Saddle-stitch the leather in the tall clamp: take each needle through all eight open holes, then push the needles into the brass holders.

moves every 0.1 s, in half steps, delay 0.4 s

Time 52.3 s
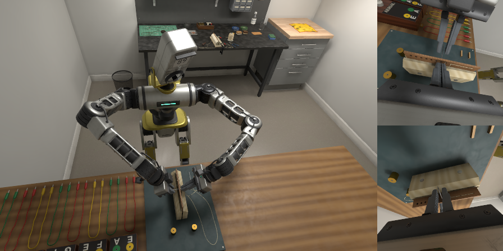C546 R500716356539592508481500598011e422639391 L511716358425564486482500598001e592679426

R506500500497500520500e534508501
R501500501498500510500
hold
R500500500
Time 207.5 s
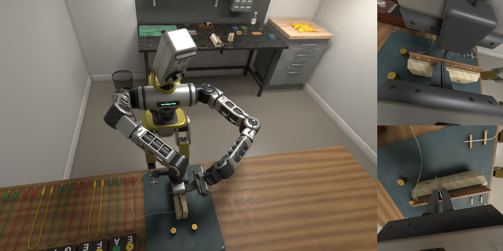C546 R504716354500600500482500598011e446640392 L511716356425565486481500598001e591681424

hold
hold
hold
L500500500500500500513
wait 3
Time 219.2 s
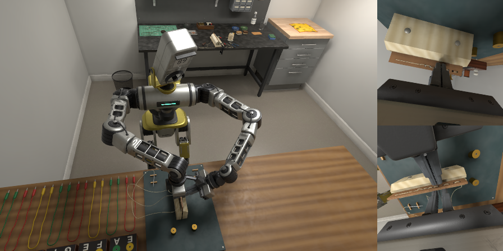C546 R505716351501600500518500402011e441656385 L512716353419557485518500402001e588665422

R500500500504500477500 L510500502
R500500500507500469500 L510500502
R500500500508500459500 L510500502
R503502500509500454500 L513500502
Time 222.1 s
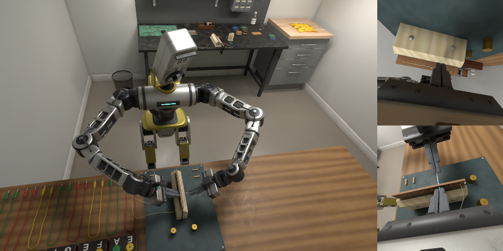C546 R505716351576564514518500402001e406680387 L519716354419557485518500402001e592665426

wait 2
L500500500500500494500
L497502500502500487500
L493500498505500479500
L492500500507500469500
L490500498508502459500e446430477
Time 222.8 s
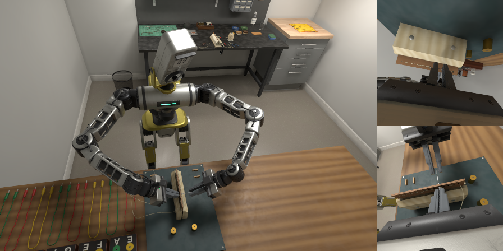C546 R505716351576564514518500402001e406680387 L519716354420557485519500402010e592665426

L487502498510502452500
L486500497509500448500
L487500498509500448500e419452475
L489500497509500448500e420474473
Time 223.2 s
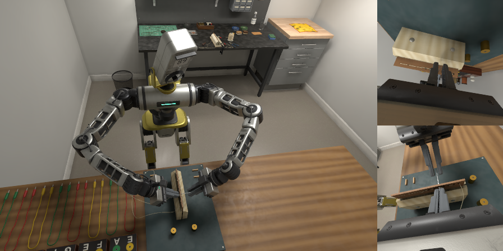C546 R505716351576564514518500402001e406680387 L518716354432572488518500402010e588658423

L487500495509500448500e415486473
L486498497507500455500e421494478
L489500500507500463500e437504482
L494502500505498476500
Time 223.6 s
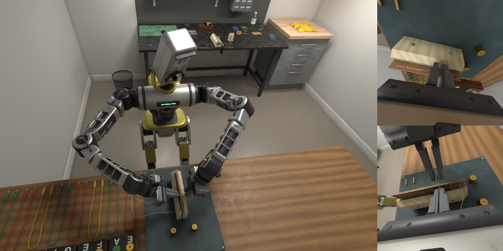C546 R505716351576564514518500402001e406680387 L515716353465593494518500402010e570644417

L496500498503500486500
hold
hold
hold
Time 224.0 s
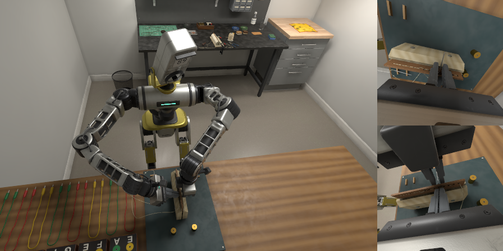C546 R505716351576564514518500402001e406680387 L512716353496600499518500402010e554643412

hold
L500500500500500500489
hold
hold
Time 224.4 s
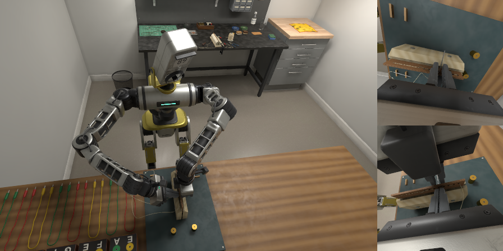C546 R505716351576564514518500402001e406680387 L512716353500600500518500402010e550643412

hold
hold
hold
R500500500500500500513
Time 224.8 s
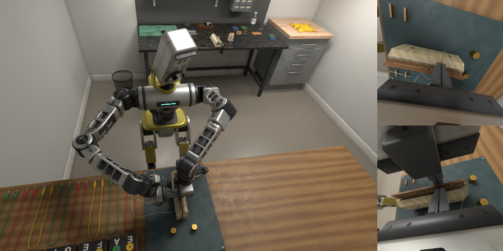C546 R505716351576564514518500402001e406680387 L512716353500600500518500402001e550643412

hold
hold
hold
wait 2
L507500502
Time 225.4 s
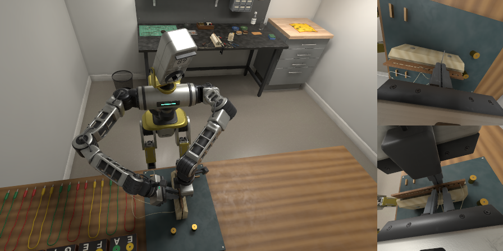C546 R505716351576564514518500402014e406680387 L512716353500600500518500402001e550643412

L520502503
R500498500 L537502507
R496496498 L553500510e553502510
R490492498 L572500518500502500500e569502518
R487486498 L588500524500504500500
R487482498504504502500 L598498531500508500500e585498538
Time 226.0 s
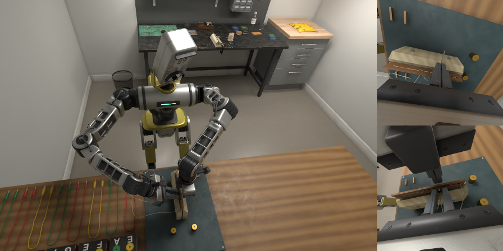C546 R505716351576564514518500402014e406680387 L515716353500600500518500402001e552643412

R487482498510508502500 L611500539500514500500e596506547
R489488497517514503500 L618500543500516500500e594506557
R492490497525522506500 L619500545501516499500e593518561
R494490497531526507500 L619500545501516499500e586524565
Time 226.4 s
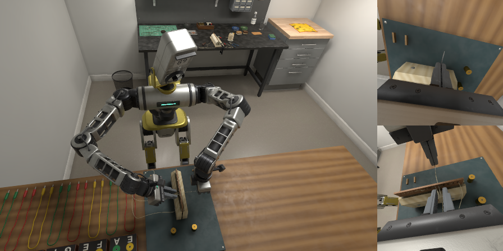C546 R503713351576564514517501401014e404679388 L535716359500600500515500401001e571642419

R497488497532528505500 L620502546501516499500e573522569
R496490498534528507500 L617500546500516500500e569532570
R496488498534528507500 L616500545500516500500e560534570
R497488497532528505500 L619500545501516499500
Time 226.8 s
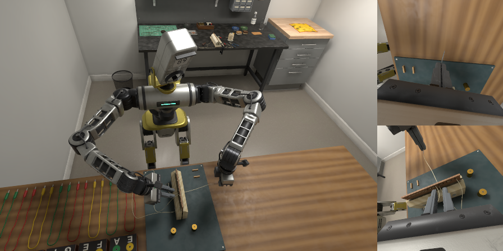C546 R501710350575564514504516401014e403677388 L558716367500600500504500400001e587644428

R494490497532528505500 L619500545501516499500
R494490497534528507500 L619500545500516500500
R496490498534528507500 L620500543500516500500
R496488498534528507500e497480503 L619500545501516499500
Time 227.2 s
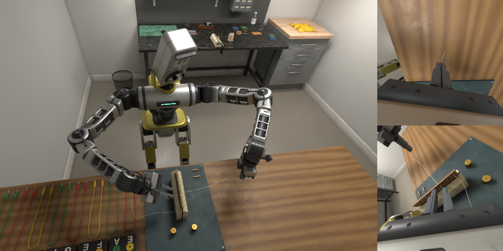C546 R500708350575564514482540410014e403674388 L584716377499600500491500400001e602650444

R494488497534528507500e497478503 L619500545500516497500
R494490497534528507500 L619500545499516499500e513524529
R496490498532528508500 L619500545500518500500e508522517
R497490497531528507500 L616500545501518499500e503512506
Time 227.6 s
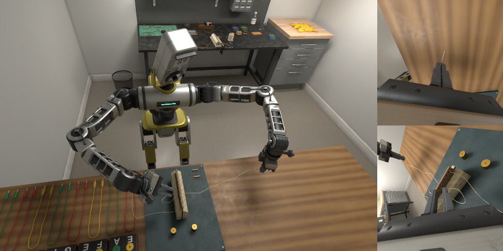C546 R499705349575564514460562432014e403670388 L614716388499600500478500403001e611657460

R496488498532528505500 L613498542500516497500e500504492
R494490497530526505500 L601500537500512497500
R497492497524522505500 L581500528500510500500
R499494499520516503500 L559500519500506500500
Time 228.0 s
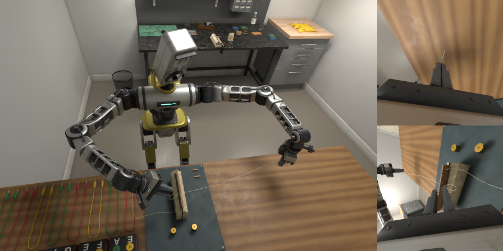C546 R498703349575565514446572456014e402668388 L637716397499600500467500406001e612661464

R499496499513510502500 L539500513
R497498500507506502500 L522500506
L510500502
R500500500
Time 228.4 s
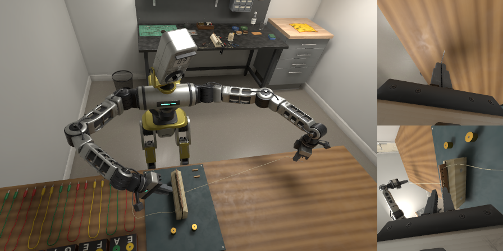C546 R497701348575564514438577485014e402665389 L659716405499600500459500409001e611662459

L501500501
hold
hold
R501502501503502500500 L492500497500506500500
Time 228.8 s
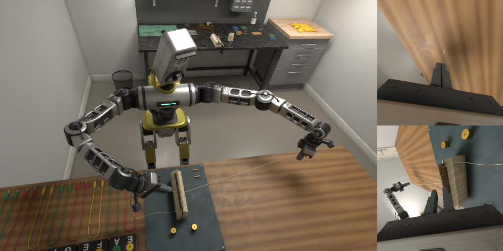C546 R497701348575564514437577489014e402664389 L662716406499600500459500409001e611663457

R503504500508506500500 L478500491500514500500
R503506500516514502500 L459500483500524500500
R501508499523520504500 L439500473500534500500
R501510499531524504500 L416498463500548500500
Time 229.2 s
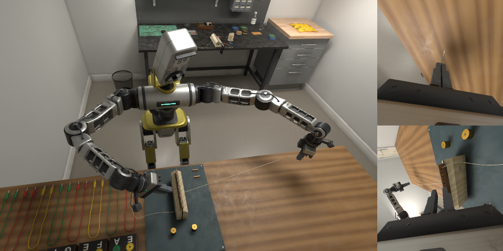C546 R497701348575564514437577489014e402664389 L661716406499600500458500409001e611663457

R504512499537530504500 L399498457500558500500
R504514499538532505500 L390498456500562500500
R504514499538530505500 L387500455500562500500e496488493
R504514499537530504500 L388500454500564500500e492484480
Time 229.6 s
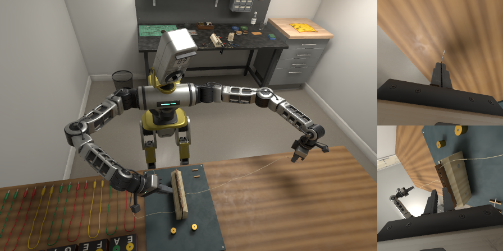C546 R498702348576564514435576507014e402664389 L651716401500600500440500420001e612662462

R504514499537530504500 L387500453501564501500e488484467
R503512500539530504500 L387500453500564503500
R503512500539530504500 L387500453499564501500
R504514499538530505500e509490497 L388500454500564500500
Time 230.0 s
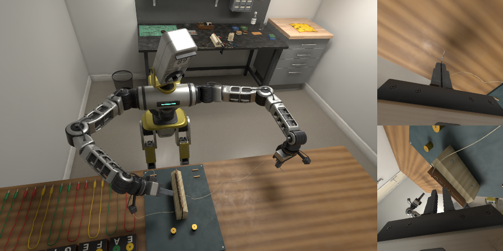C546 R499705348577562514439566543014e403664389 L626716392501600500410501457001e612661463

R504514499538528505500 L388498454501564501500
R504512499539528504500 L388500454501564501500
R504514499539530504500 L387498453500564500500e460486434
R504514499538528505500 L387498453500562500500e453486432
